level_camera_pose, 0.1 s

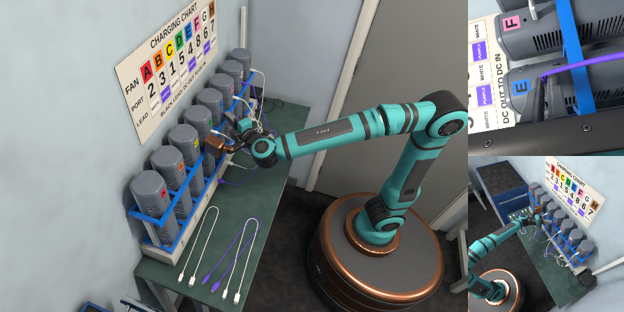R -23 738 842, -56 0 83, 0 100 0, 7. Camera 1833, 0 75 66, 100 0 0
R494684461444500583500600500007

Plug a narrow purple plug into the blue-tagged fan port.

R493684461444500583500600500000
